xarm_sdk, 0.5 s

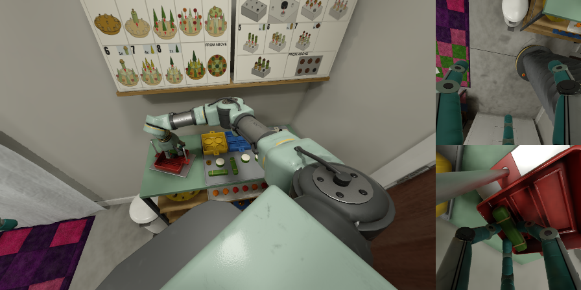R 600 -183 52, 21 -20 -96, 41 91 -10, 28, tips 0 -22 146, 21 12 147, -19 8 145. L 369 288 336, 0 0 -100, 19 -98 0, 142, tips 0 82 147, 71 -41 147, -71 -41 147. Base. Head -39 48. Camera 88 -49 633, 52 -42 -75, -63 -78 0
right.set_servo_cartesian([599.9, -182.5, 52.4, -174.0, 15.9, 157.1])
right.set_gripper_position(170)
right.move_thumb(0.0, -22.2, 145.5)
right.move_index(21.1, 12.1, 147.2)
right.move_middle(-18.5, 8.2, 145.0)
left.set_servo_cartesian([369.3, 288.5, 335.9, 179.8, 0.1, 10.9])
left.set_gripper_position(850)
left.move_thumb(0.0, 82.0, 146.6)
left.move_index(71.1, -41.0, 146.5)
left.move_middle(-71.1, -41.0, 146.5)
base.move(0.0, 0.0, 0.0)
head.move(-39.2, 48.0)

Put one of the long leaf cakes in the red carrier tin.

right.set_servo_cartesian([597.8, -182.8, 41.2, -172.6, 12.7, 157.5])
right.set_gripper_position(81)
right.move_thumb(0.0, -20.6, 145.0)
right.move_index(18.1, 10.6, 146.2)
right.move_middle(-16.9, 8.5, 144.6)
left.set_servo_cartesian([369.2, 288.7, 335.9, 179.8, 0.2, 10.9])
base.move(-0.1, 0.0, 0.0)
